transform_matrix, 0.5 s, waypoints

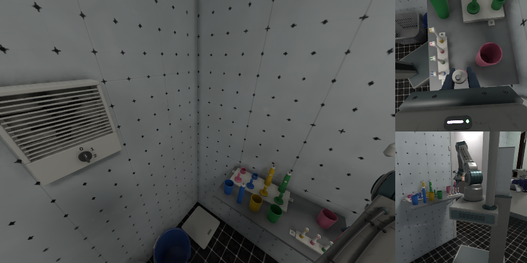R 375 -405 93, 25 44 -86, 86 -50 -1, 27. Base. Camera 13 164 734, 86 13 -48, 15 -99 0
matrix: 0.437 0.864 0.250 0.375 0.744 -0.504 0.438 -0.405 0.504 -0.005 -0.863 0.093; gripper: 0.027
base: 0.000 0.000 0.000

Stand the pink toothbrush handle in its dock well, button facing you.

matrix: 0.498 0.819 0.287 0.392 0.709 -0.574 0.409 -0.384 0.500 0.000 -0.866 0.127; gripper: 0.018
